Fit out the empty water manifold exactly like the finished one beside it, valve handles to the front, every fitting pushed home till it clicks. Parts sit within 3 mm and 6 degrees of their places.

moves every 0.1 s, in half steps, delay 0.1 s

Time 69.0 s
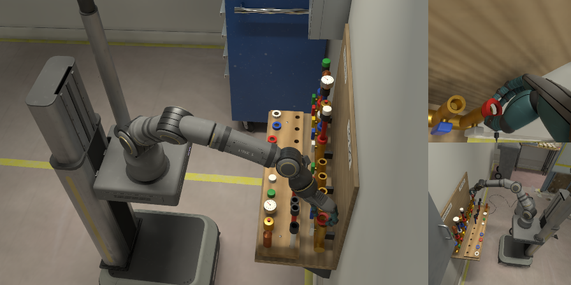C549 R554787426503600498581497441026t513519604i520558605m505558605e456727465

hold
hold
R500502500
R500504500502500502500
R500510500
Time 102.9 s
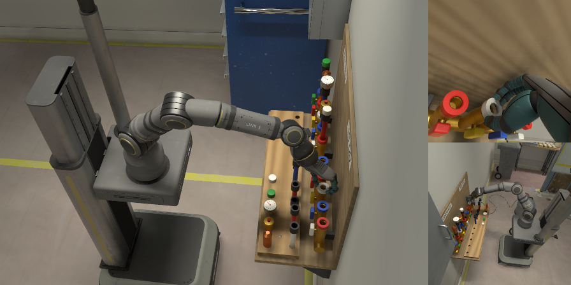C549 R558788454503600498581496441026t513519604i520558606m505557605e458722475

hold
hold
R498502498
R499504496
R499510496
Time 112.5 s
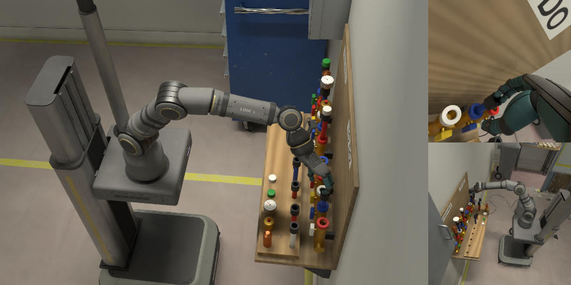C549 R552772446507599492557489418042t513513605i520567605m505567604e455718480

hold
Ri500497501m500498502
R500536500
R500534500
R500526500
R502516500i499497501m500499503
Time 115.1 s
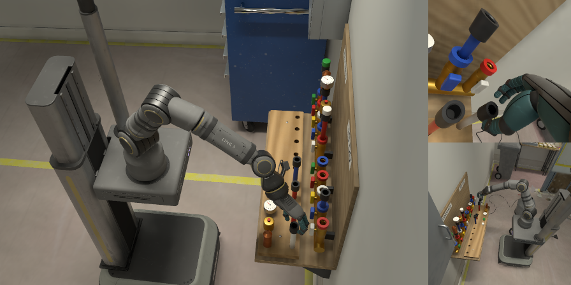C549 R534795428505600495564493423040t513513605i520566605m505566605e447716475

R500518500t500505500i500495500m500495500
R502520500t500505500m500495500
R502514500t500505500i500495500m500495500
Rt500505500i500495500m500495500
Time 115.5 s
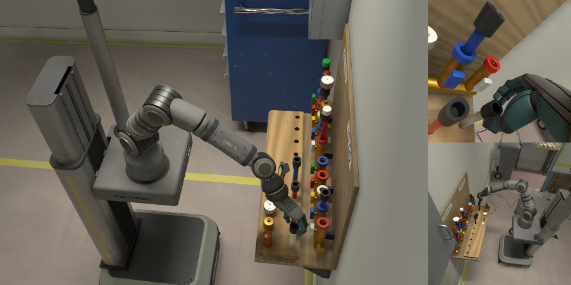C549 R534798428505600495564493423031t513517605i520561605m505560605e449717474

Rt500505500i500495500m500495500
Rt500505500i500495500m500495500
Rt500505500i500495500m500495500
Rt500501500i500495500m500499500
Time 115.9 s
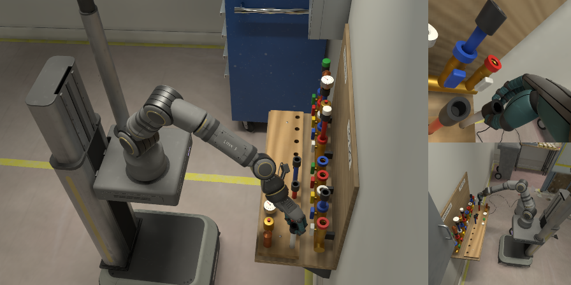C549 R534798428505600495564493423021t513521605i521555606m505555606e449717474

Rt500505499i499499500m500498499
Rt501511497i499498499m500496498
R500498498t501516495i499495498m500494497
R500482498i499494498
R500462500t501514496i499492498m500492498
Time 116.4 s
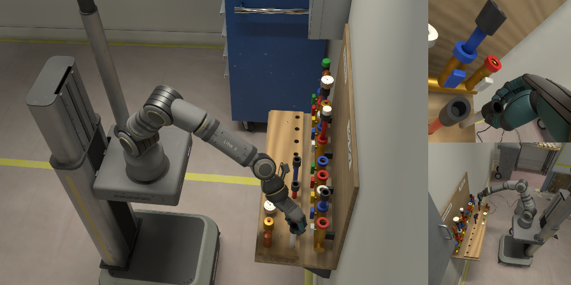C549 R534798428505600495564493423019t513523604i520556605m505555605e448716474

R500436500m500492498
R500414502
R503394506
R506380513
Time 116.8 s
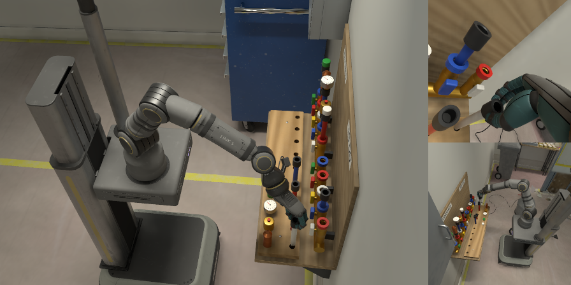C549 R534786428505600495564493423019t513523604i520555605m506555606e444714476

R513376524
R520378537e488492513
R529394558
R539412575
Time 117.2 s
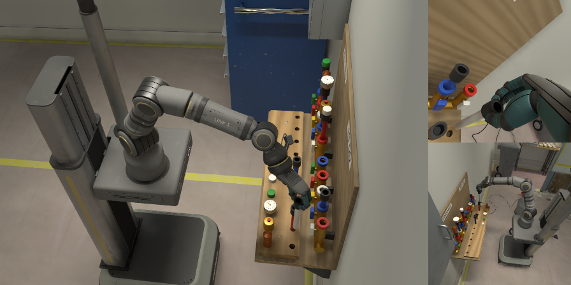C549 R537765433505600495564493423019t513523604i520555605m506555606e442712479

R549436595
R555454606
R559466612
R561472612
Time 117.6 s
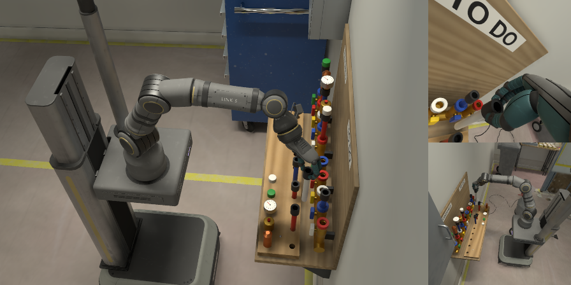C549 R545754450505600495564493423019t513523604i520555605m506555606e448713482

R561474612
R559480612498500500500
R555492608
R550506599
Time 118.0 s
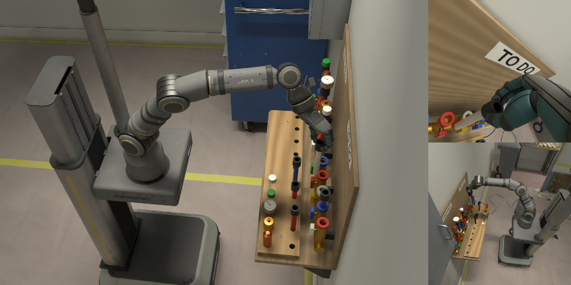C549 R556749470505600495564493423019t513523604i520555605m506555606e459719488

R535520571500500500500
R521530541
R508524515
R503514504
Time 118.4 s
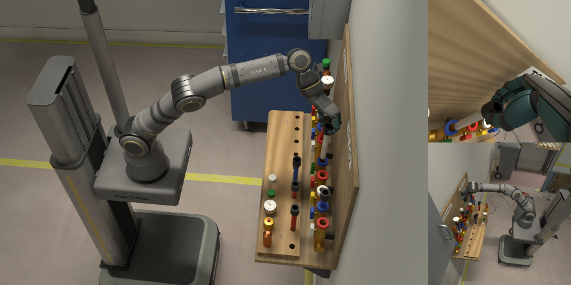C549 R561753482505600494564493423019t513523604i520555605m506555606e464723492

hold
hold
hold
hold
hold
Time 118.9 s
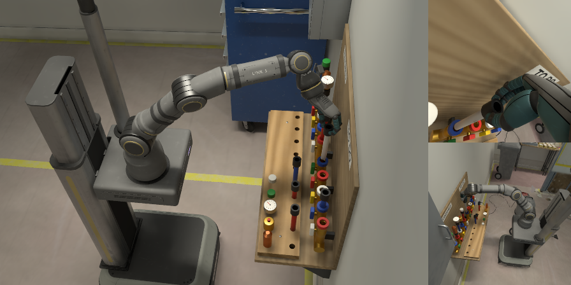C549 R562754482505600494564493423019t513523604i520555605m506555606e464723492

hold
R499498496
hold
hold
R500500498
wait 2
R498502500498500500500
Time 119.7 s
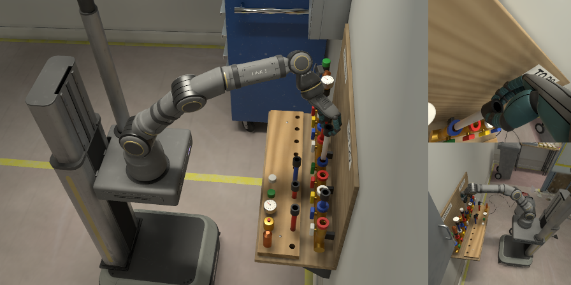C549 R562754482505600494564493423019t513523604i520555605m506555606e464723492

R498504500
R498510500
R498518500
R498528500
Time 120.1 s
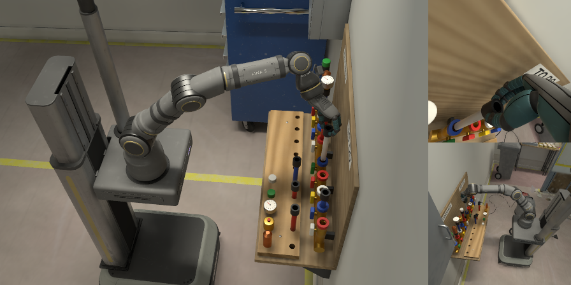C549 R562755482505600494564492423019t513523604i520555605m506555606e463722492

R500532498
R500534498e497500490
R500532498
hold
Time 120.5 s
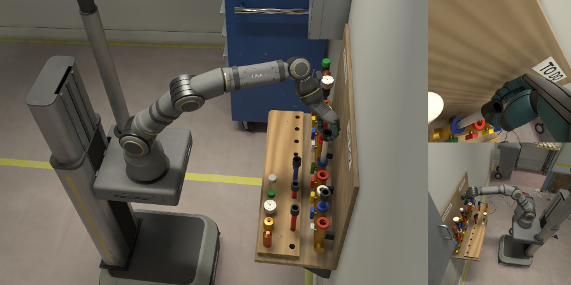C549 R562761482505600493564492423019t513523604i520555605m506555606e463722490

R498510500
hold
hold
hold
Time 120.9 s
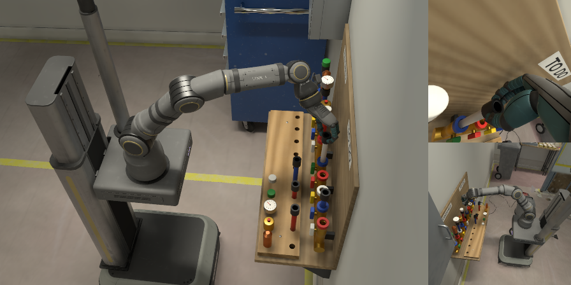C549 R561763482505600493564492423019t513523604i520555605m506555606e463722490

R502502498t500510498i499494499m499494498
R502500498t500503499i500498499m500498499
R500498498t500499500i500501500m500501500
R500496500t500499500i500502500
R500486498t500499500i500502500m500502500
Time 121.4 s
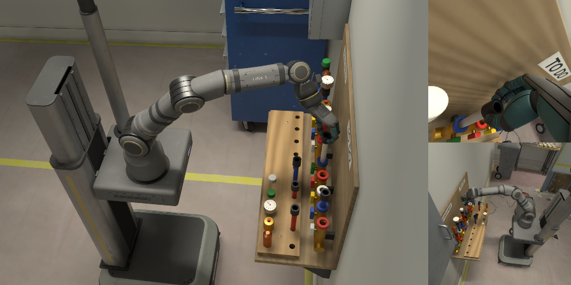C549 R561763482505600493564492423022t513521605i521557605m505556606e463722490

R500478500t500498500i500503500m500503500
R496470503t500495500i500505500m500507500
R489470511502500500500t500492500i500508500m500509500
R483478520
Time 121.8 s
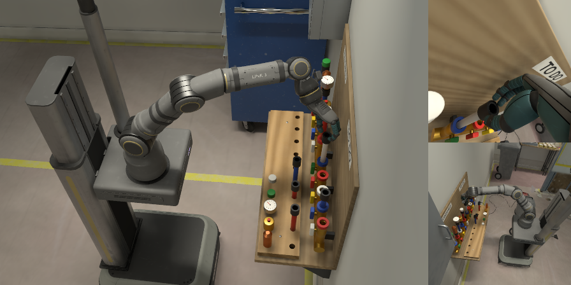C549 R561758483505600494564492423032t513517605i521562605m506562606e462722491

R479490526
R483502522
R488512515
R493522505
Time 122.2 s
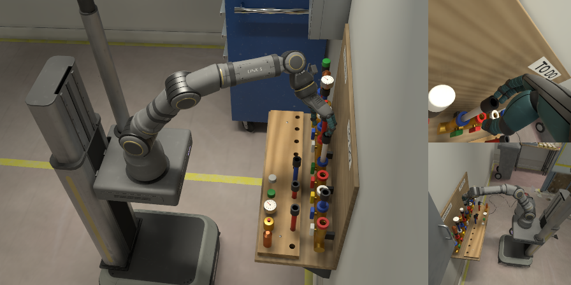C549 R558758486505600494564492423040t513513605i521566605m506566606e460719492

R496528501
R498532500
R500540500i499500500
R502540500
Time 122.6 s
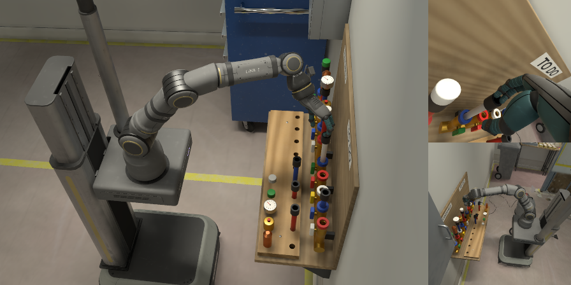C549 R557760487507599493564490423041t513513605i521567605m506566605e459718492

Rm500499501
R502538498
Ri499498501
Rm500498502
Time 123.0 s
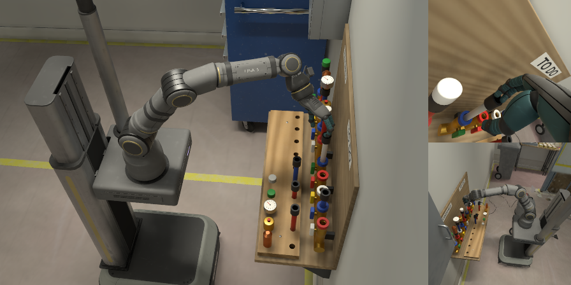C549 R557760487509599492564488424042t513513605i521567605m505567604e458718492

R502536498
R502526498
R502516496
R502506496i499497500
R500496496m500498502
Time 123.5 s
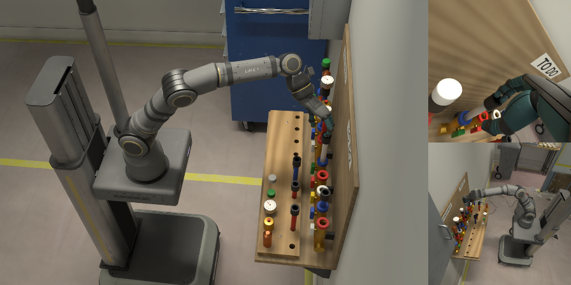C549 R557760487507599493564490424041t513513605i520566606m505566605e459719492

R496482498
R486472500i499500500
R466480502502506502500i500501500m500500499
R443506505502512502500m500501499
